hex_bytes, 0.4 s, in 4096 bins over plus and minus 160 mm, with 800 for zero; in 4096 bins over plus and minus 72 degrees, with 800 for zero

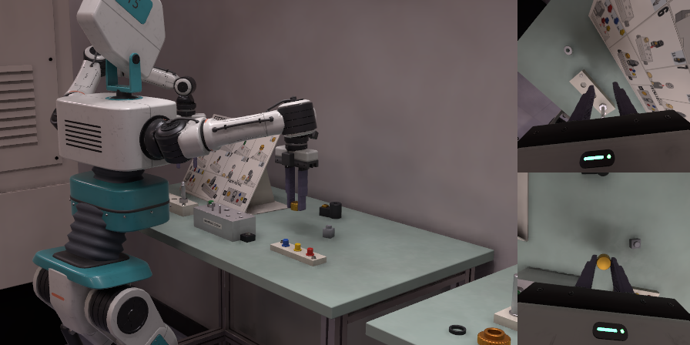R 109 555 2043, 1 100 0, 68 -1 -73, 33. L -239 505 2376, 0 100 0, 99 0 16, 44. Base. Camera 1462, 0 22 98, 100 0 0

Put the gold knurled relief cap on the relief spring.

5A83B974C8028065C7FF4800800800800800800A80800800800
